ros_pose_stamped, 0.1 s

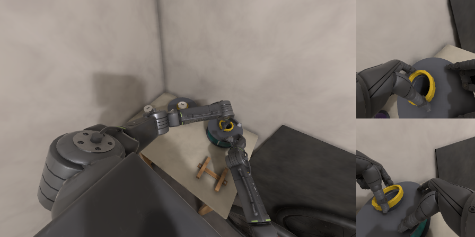R 586 73 70, 47 67 -57, 82 -57 0, 61, tips 15 -10 103, 13 90 103, 5 37 63, -8 34 56, -18 33 50. L 626 130 95, -1 -4 -100, -100 -1 1, 74, tips 13 5 105, 20 -82 106, 5 -80 105, -9 -36 47, -19 -35 43. Base. Camera 110 51 669, 49 42 -76, 65 -76 0
right_pose: {position: {x: 0.5856, y: 0.0728, z: 0.0700}, orientation: {x: -0.784, y: -0.414, z: -0.409, w: 0.213}}
right_gripper: {position: 0.0612}
right_thumb: {thumb_x: 0.0148, thumb_y: -0.0104, thumb_z: 0.1034}
right_index: {index_x: 0.0129, index_y: 0.0900, index_z: 0.1034}
right_middle: {middle_x: 0.0053, middle_y: 0.0369, middle_z: 0.0628}
right_ring: {ring_x: -0.0083, ring_y: 0.0339, ring_z: 0.0556}
right_little: {little_x: -0.0181, little_y: 0.0331, little_z: 0.0505}
left_pose: {position: {x: 0.6260, y: 0.1303, z: 0.0951}, orientation: {x: 0.712, y: -0.702, z: 0.012, w: 0.018}}
left_gripper: {position: 0.0742}
left_thumb: {thumb_x: 0.0127, thumb_y: 0.0055, thumb_z: 0.1047}
left_index: {index_x: 0.0200, index_y: -0.0822, index_z: 0.1065}
left_middle: {middle_x: 0.0053, middle_y: -0.0804, middle_z: 0.1053}
left_ring: {ring_x: -0.0088, ring_y: -0.0362, ring_z: 0.0468}
left_little: {little_x: -0.0186, little_y: -0.0348, little_z: 0.0426}
base: {forward: 0.0000, left: 0.0000, turn_left: 0.000}

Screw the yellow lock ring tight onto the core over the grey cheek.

right_pose: {position: {x: 0.5862, y: 0.0713, z: 0.0616}, orientation: {x: -0.786, y: -0.418, z: -0.408, w: 0.204}}
right_gripper: {position: 0.0463}
right_thumb: {thumb_x: -0.0063, thumb_y: -0.0055, thumb_z: 0.1004}
right_index: {index_x: 0.0106, index_y: 0.0931, index_z: 0.1007}
right_ring: {ring_x: -0.0083, ring_y: 0.0341, ring_z: 0.0554}
right_little: {little_x: -0.0180, little_y: 0.0331, little_z: 0.0504}
left_pose: {position: {x: 0.6269, y: 0.1294, z: 0.0862}, orientation: {x: 0.712, y: -0.702, z: 0.013, w: 0.020}}
left_gripper: {position: 0.0588}
left_thumb: {thumb_x: 0.0125, thumb_y: -0.0126, thumb_z: 0.1076}
left_index: {index_x: 0.0191, index_y: -0.0774, index_z: 0.1076}
left_middle: {middle_x: 0.0050, middle_y: -0.0695, middle_z: 0.1052}
left_ring: {ring_x: -0.0091, ring_y: -0.0357, ring_z: 0.0465}
left_little: {little_x: -0.0183, little_y: -0.0347, little_z: 0.0425}
base: {forward: 0.0002, left: -0.0001, turn_left: 0.000}
